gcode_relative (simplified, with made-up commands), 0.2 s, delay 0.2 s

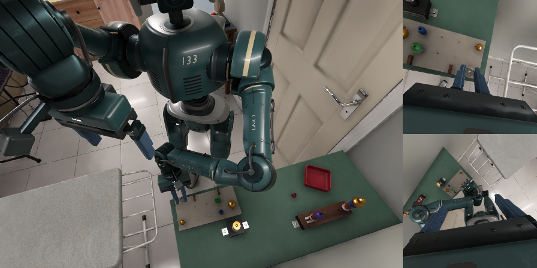R 416 24 1321, 0 0 -100, 0 -100 0, 110. L 391 60 893, 42 26 -87, 53 -85 0, 20. Base. Camera 538 243 1609, -52 -22 -82, -29 96 -8

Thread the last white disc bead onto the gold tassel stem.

T2 G91 G1 X-7.9 Y43.9 Z11.5 A0.1 B-0.5 C-0.1 S0.0
